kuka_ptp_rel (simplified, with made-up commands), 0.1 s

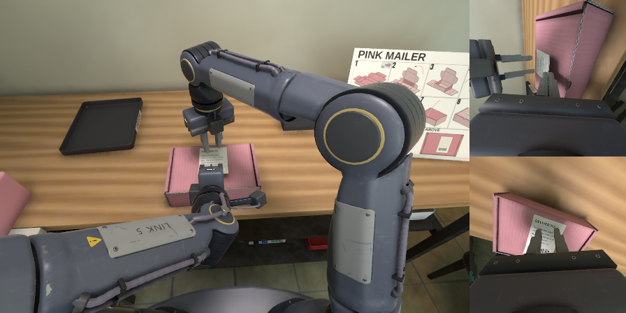R joints -36 41 0 69 -16 84 14, 474 33 105, -1 0 -100, 43 -90 0, 25. L joints -94 18 -40 134 -87 45 31, 383 29 96, 87 1 -50, -50 -1 -87, 0. Torso joints 329. Base. Camera 50 -3 540, 66 -4 -75, -5 -100 0

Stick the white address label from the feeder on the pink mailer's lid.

R: PTP_REL {A1 0.10, A2 0.23, A3 -0.04, A4 0.61, A5 -0.05, A6 -0.84, A7 0.11}
L: GRIP(0.2)
